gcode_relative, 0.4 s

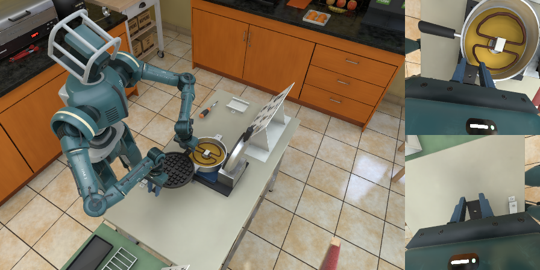R 364 -217 152, -6 -25 -97, -97 23 0, 30. L 437 75 156, 6 26 -96, 97 -24 -1, 30. Base. Camera 798 -869 1358, -20 65 -74, 95 31 1

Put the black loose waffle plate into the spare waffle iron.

T1 G91 G1 X15.3 Y89.5 Z-0.7 A0.1 B0.0 C0.5 S0.0
T2 G91 G1 X14.4 Y89.8 Z-0.4 A0.4 B0.4 C0.3 S0.0
